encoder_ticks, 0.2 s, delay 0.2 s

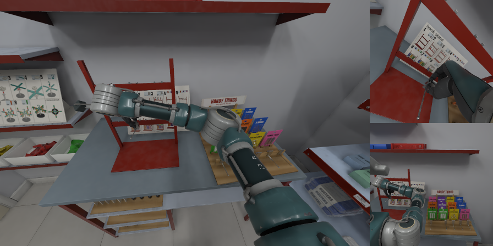R joints 88 3 -75 86 42 -101 78, 591 138 235, 12 -4 -99, 99 -10 13, 2, tips 15 35 124, 15 60 125, 6 45 63, -10 43 56, -22 42 51. Torso joints 702. Base. Camera 139 -15 575, 77 -12 -63, -16 -99 0
3051,2080,1193,3030,2522,901,2932,2,15,35,124,15,60,125,6,45,63,-10,43,56,-22,42,51,702,0,0,2048

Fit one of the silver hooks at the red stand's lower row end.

3161,1923,1093,2733,2628,1043,2906,0,17,45,121,17,51,123,6,45,63,-11,43,55,-22,42,51,697,0,0,2048
